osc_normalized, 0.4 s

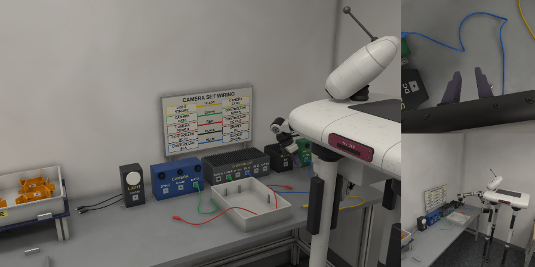R 733 -250 108, -17 -42 -89, -97 22 8, 26. Base. Camera -593 829 838, 87 -37 -32, -40 -92 -3

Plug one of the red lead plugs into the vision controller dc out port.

[-0.065, 0.159, -0.048, 0.019, 0.030, -0.448, 0.52, 0.000, 0.000, 0.000]
